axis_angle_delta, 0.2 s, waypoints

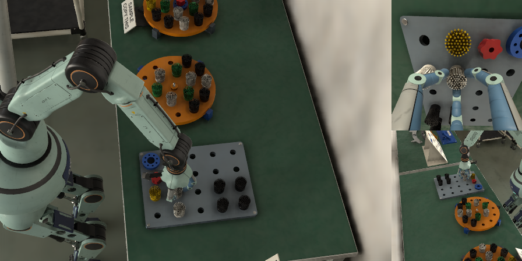R 397 -173 48, 1 0 -100, 48 88 0, 34, tips 0 -25 146, 22 13 147, -21 12 147. Base. Camera 310 -954 1649, 9 52 -85, 99 -13 3

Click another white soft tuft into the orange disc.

position: 0.0 0.0 0.0; rotation: -0.31 -0.95 -0.08 0.1; gripper: 1.8; thumb: 0.0 0.7 -0.2; index: -0.9 -0.5 -0.3; middle: 0.8 -0.4 -0.3
base: 0.0 0.0 0.0
